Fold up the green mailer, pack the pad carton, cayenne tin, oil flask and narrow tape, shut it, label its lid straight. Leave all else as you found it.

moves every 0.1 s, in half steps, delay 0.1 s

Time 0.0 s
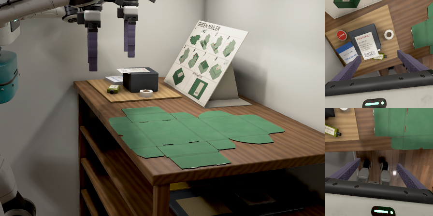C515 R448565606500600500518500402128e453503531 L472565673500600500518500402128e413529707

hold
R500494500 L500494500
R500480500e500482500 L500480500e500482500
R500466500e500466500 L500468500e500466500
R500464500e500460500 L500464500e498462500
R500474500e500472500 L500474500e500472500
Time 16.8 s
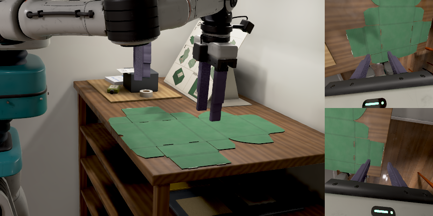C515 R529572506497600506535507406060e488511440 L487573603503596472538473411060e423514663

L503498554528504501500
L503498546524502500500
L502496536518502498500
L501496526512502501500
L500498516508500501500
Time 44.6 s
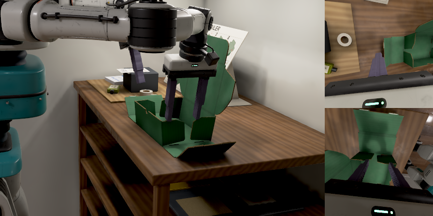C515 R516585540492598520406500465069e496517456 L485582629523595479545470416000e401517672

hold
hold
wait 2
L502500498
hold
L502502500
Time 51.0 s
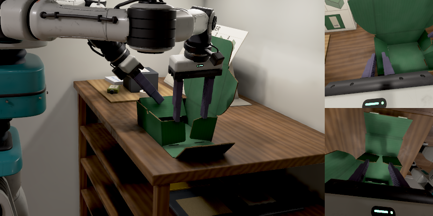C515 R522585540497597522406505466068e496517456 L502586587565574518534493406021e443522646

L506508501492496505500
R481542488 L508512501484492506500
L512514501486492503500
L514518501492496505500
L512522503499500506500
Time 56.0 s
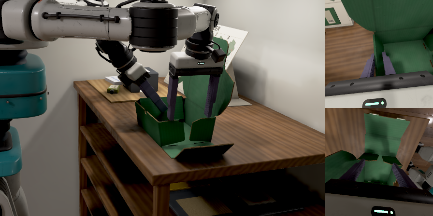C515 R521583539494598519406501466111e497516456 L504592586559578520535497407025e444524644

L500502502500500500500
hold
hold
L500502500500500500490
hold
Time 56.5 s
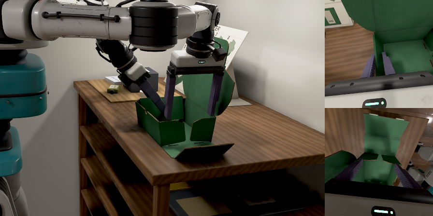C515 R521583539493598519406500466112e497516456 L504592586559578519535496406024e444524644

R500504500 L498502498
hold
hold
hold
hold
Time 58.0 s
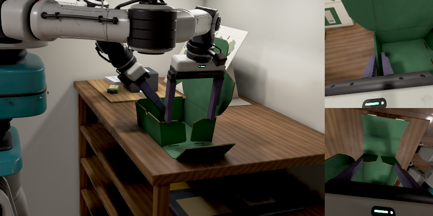C515 R521585538493598520406500466111e496518455 L504593586559578520535497407018e445524644

hold
hold
R494534497498500498491
R494536497e500506500 L502502502500500500500
R494538497498500498481e500506500
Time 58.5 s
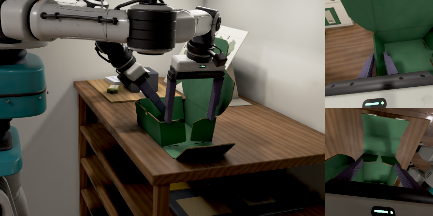C515 R521585538493598520406500466111e496517455 L504592586559578520535497406033e445524644

R494540497e500510500
R496540496
hold
hold
L502504502500500502493
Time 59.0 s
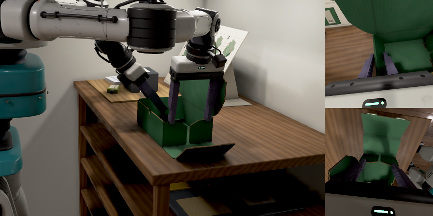C515 R521586538493598521406500467091e496517455 L504592586560578519535496406033e444525644

L498510502502500504500
L496516504505500506481
L496518504505502506500
L499516508504502504477
L499516508
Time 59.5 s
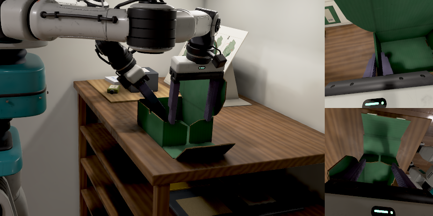C515 R521586538493598521406501467091e496517455 L503594587558579521535500406013e445525643

L501516506
hold
L500516504502500504500
hold
hold
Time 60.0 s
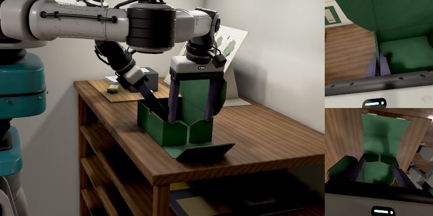C515 R521586538493598521406501467091e496517455 L503595587558579521534500406008e445525643

hold
hold
hold
hold
hold
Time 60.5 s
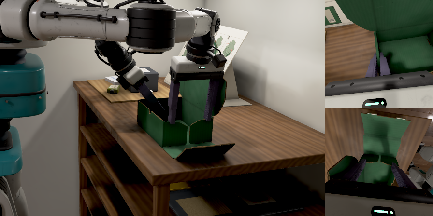C515 R521586538493598521406501467091e496517455 L503595587558579522534501406008e445525643

R491532495
R487506493496498498500
R480480496498492498481
R478466516501470490500
R481466536502446482460
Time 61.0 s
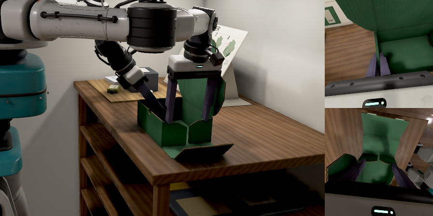C515 R518583538494598520408502462092e496516455 L503595587558579521534501406008e444525644

R479480552502428478460
R478488560501420474460
R478492562503416472469e513490545
R476494567503416474460e510488541
R480496580506420475460
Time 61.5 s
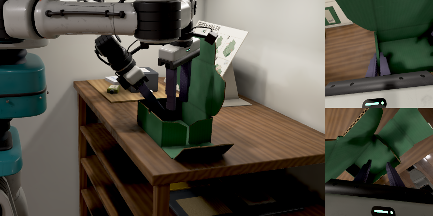C515 R512578553503598521458520412052e499513466 L503595587558579521534501406008e445525644

R485500596510428479460
R495506607513446487478
R501512610514466495500
R504512598512478501500
R506514580510486501500
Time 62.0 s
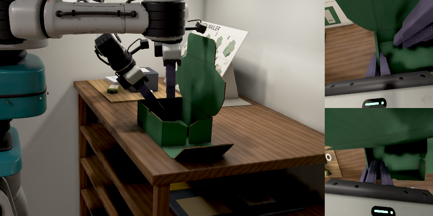C515 R509579579503595531510531405000e501517485 L503595587558579521534501406008e445525644

R505522552508492501500
R505530526
R505522508502500500500
R502510502
hold
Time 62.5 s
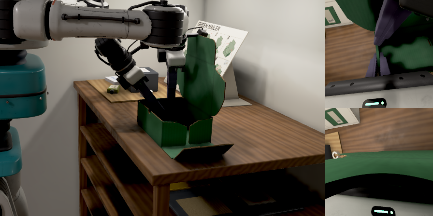C515 R510583589500593536515535408000e501520490 L503595587558579521534501406008e445525644

hold
R502512500 L500514504500498502504
R502522498
R502530498 L500516504
R504540496 L500520504
R503548494 L500522504
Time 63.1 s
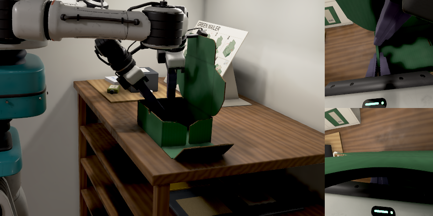C515 R510584589501593537515537408000e501521489 L503595587558579521534500406008e444525644

R503554492 L500526504
R505556491 L500528504
L500530504
hold
hold
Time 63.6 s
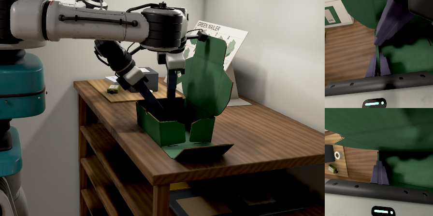C515 R510584589500592540515539409000e501522488 L503595587559578521534500406009e444526644

hold
hold
hold
hold
L498530504500500504506
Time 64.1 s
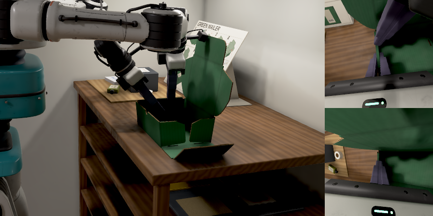C515 R510584589500592540515539409000e501522488 L503595587559578521534500406009e445526644

R503558492
R503560492 L498532504
R505562491 L498534504
L500532504
R503564494
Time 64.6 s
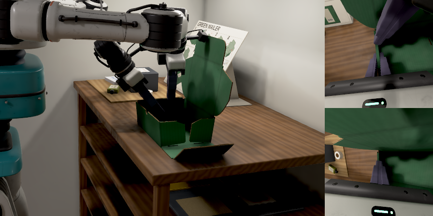C515 R510584589500592540515539409000e501522488 L503596587559578521534500406009e445526644

hold
R503562494
hold
hold
hold
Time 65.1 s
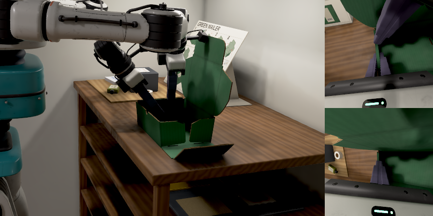C515 R510584589500592540515539409000e501522488 L503597587559578521534501406009e445527643

hold
hold
hold
hold
hold
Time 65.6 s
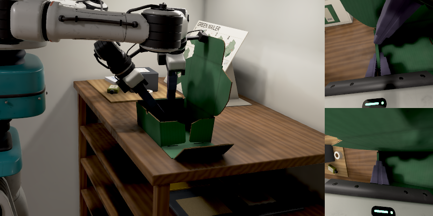C515 R510584589500592540515539409000e501522488 L503597587559578521534501406009e445527643

R503556494
R504528496 L501520506
R502498496 L501516506
R504476483 L501512506
R509460467 L501510506
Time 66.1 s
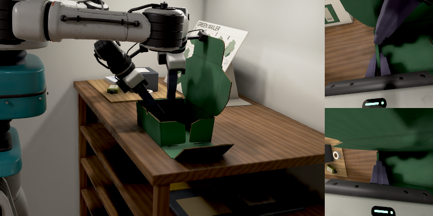C515 R510584588499593536515536408000e501520488 L503597587558578521534500406009e445527644

R516470438498500498500
R522490413498498498500
R524498399498498498500e495492408
R526498393e487494405
R525498391496500498500e479494406
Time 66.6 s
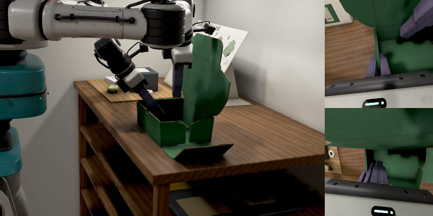C515 R515578567501594535516534408000e500517467 L503597587558578521533500406009e444526644

R525500391
R526500393
R526502393498498500500
R530508393496498498500
R533512392
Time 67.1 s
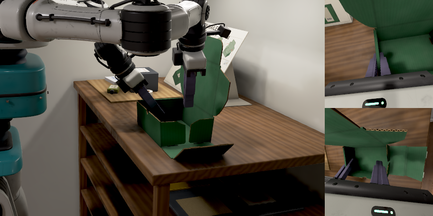C515 R522577537503594534517533407000e490518443 L503597587558578521533500406009e444526644

R536516396496498498500
R538520396
R538520398e461498452
R536520402498500498500
R532516420496500498500
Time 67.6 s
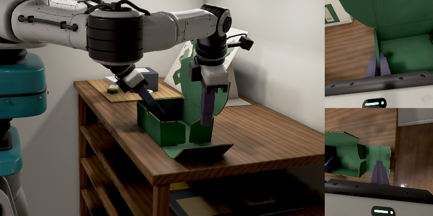C515 R531581508503595532519531407000e479518429 L503597587558578521533500406009e444526644

R522514442
R513508469
hold
hold
hold
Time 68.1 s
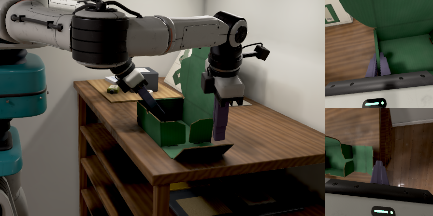C515 R535583498504595531519529406000e477519427 L503597587558578521533501406009e444526644

hold
hold
R502500502
hold
R502502502
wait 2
R493534509508506499500 L500508504500498504490
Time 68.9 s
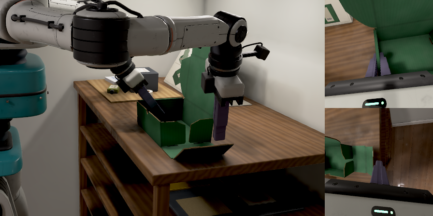C515 R536583498504595530519529406000e477519427 L503597587558578521533500406009e444526644

R484566518516512498500
R484574524514510497500
R487562533507506493500
R485538548503504492500
R481512556503504492500
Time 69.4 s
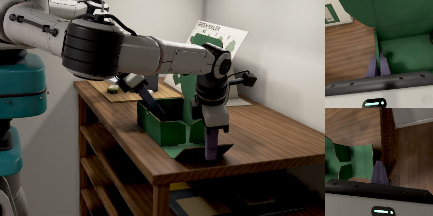C515 R531599506511592538513537408000e475523425 L503597587558579521534501406009e445526643

R484490544503504492500
R490476525505504489530 L500508502
R494462517505504485500
R496450520507506485540 L500508502500498502500
R494444537511506487540
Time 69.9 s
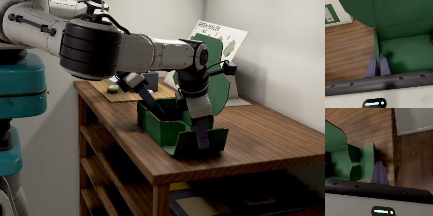C515 R529591514523588541513539409000e473522423 L503597588558579521533501406009e444526644

R490444557515506486540
R481462576517508486540e513492509
R474482583517510486514e522504520
R475504577513510485500e529518529
R476520567507508485488
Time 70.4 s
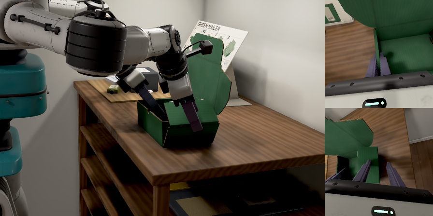C515 R523583532538578549512548413050e477523427 L503597588558579522535501406009e445526643

R483524550496502482500
R489524531484498478492 L500508498500502502520
R495524513472494477500
R500528500464490479488
R503532492460488482500
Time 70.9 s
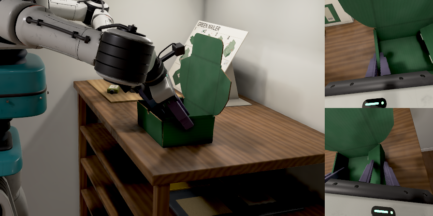C515 R520588540552576538523530408023e487528440 L502598588557579522534501406027e445526643

R505536489460488484490 L502496500500500500500
R507532487463490488477 L498468498
R506538483467492491500 L495438494
R505542485480494498500 L499424488498500502500
R503544488 L504428480494500505495
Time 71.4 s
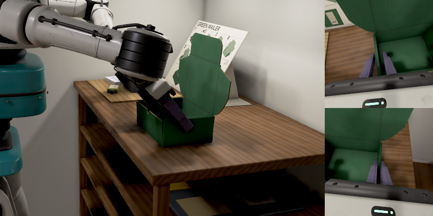C515 R521591540560577523535501406009e493529450 L501587587557579521534501406029e445520644

R503544488 L520450458485498512500
L538476436478498516488
L548492421472498521500
R503544488 L553500410468496523494
L557500406466496523500
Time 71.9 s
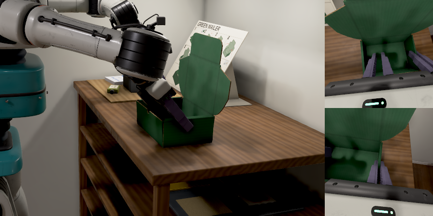C515 R521591540560576523535501407008e493529450 L510579569543590505538487408011e451518634

L559500406466498521496
L557500408466498521500
L556500412468496521495
L547504425474496517500
L536510442479498512500
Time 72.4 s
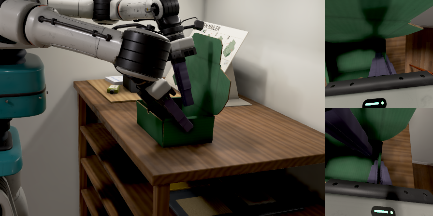C515 R521591539560576523535501407008e493529450 L523578545525595478545469416000e458523616

L525526467487498507500
L513540489
L508530499
hold
L504510502500500500500
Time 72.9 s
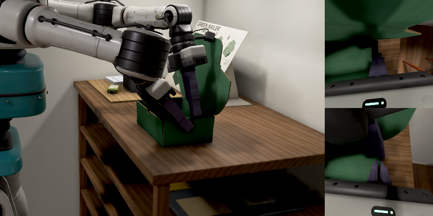C515 R521591539560576523535501407008e493529450 L526583540522594473547465419000e459526611

hold
R503544488495504507508
R501544486495506507500 L504518502
R498544484495508507500 L504528504
L503536506
R498542484 L503546508
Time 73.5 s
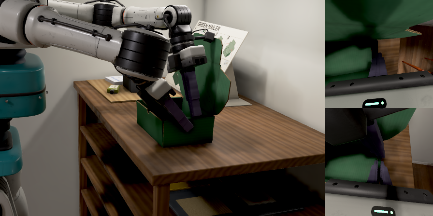C515 R521592539560577523535500406010e493530451 L526584540522593472546464419000e459527612

R503528486496506504508 L503552510
L501562512
L501564514
hold
hold
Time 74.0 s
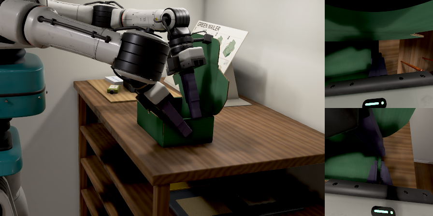C515 R520595539560577522534501406011e493530451 L526584540524592469546462420000e458528614

hold
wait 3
R506506499500500502500
hold
hold
hold
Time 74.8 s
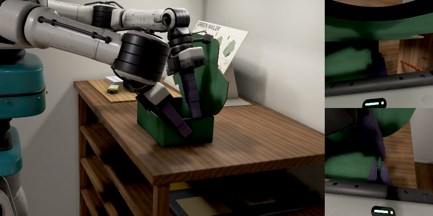C515 R520595539559577523534501406010e493531451 L526584540524592469545461420000e458528614

R506506501500500502500
hold
hold
hold
R506506499500500500520 L499532512
L493502515511500505510
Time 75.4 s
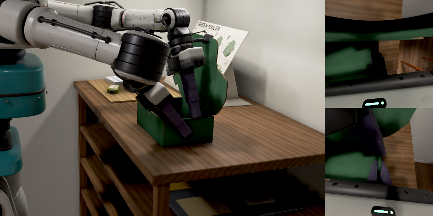C515 R520595539559577523535502406010e493531451 L526584540523592469545462420000e458528614

L483478528515502507508
L470464545517506506520
L456466565523512506500
R502494498498502502500 L446482582529514509526
R497472490494506503500 L441492592529514511500
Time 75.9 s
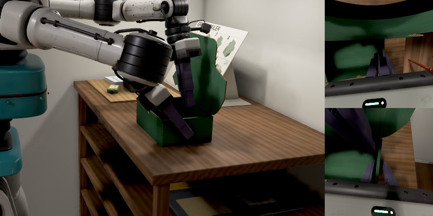C515 R520595539559577523534501406030e493530451 L518578552517597483542478412006e457520620

R492444485494504503500 L441492598529512513530
R488430483496502504500 L442492602523502512500
R494432479497500510500 L446494600517492508506
R499456472494500519500 L452498601509480505500
R506482459491500527500 L458498603504470504506
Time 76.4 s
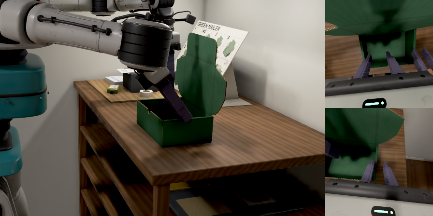C515 R519580534554582519533500405030e492521447 L503576578508600503542499409050e450516637

R509496453487500533500 L460500600500466504500
R507498449487500535500 L460500598498466502507
R507496449487502535500 L460500600498466502500
R507494447487502535500 L460498600500464502506
R507494449487500535500 L464500600500464502500
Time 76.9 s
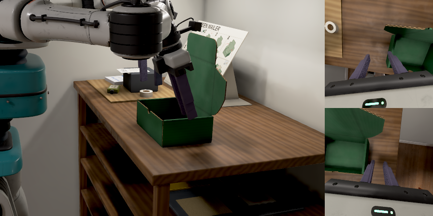C515 R521578521526596509532500405030e489517441 L492575606505600504568499427069e433516656

R505494451489500533500 L466502600498466502506
R504494461491500527500 L468502602498466502500
R503494472492500521500 L472502603500464500506
R500498484495500511500 L474504603500464500500
R501500494 L474504603500466502506
